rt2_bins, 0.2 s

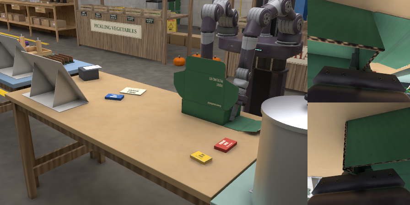R 500 -103 31, 54 1 -84, -4 100 -1, 18. L 504 139 21, 42 2 -91, -3 100 0, 7. Base. Camera 1794 865 662, -67 -65 -36, -69 72 0

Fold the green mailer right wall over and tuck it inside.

0 128 128 130 128 128 128 211 128 128 128 128 128 128 255 128 128 128
